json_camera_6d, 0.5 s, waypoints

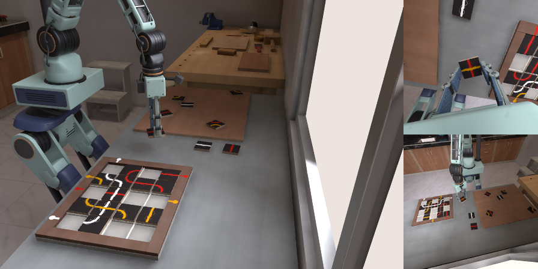R -154 -25 1108, -2 89 46, 28 45 -85, 54. Base. Camera 573, 2 -89 -45
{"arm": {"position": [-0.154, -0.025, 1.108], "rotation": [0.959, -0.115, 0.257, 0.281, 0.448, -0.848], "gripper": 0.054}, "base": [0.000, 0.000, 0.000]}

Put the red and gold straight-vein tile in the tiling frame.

{"arm": {"position": [-0.241, 0.055, 0.956], "rotation": [1.000, 0.022, 0.004, -0.007, 0.456, -0.890], "gripper": 0.047}, "base": [0.000, 0.000, 0.000]}
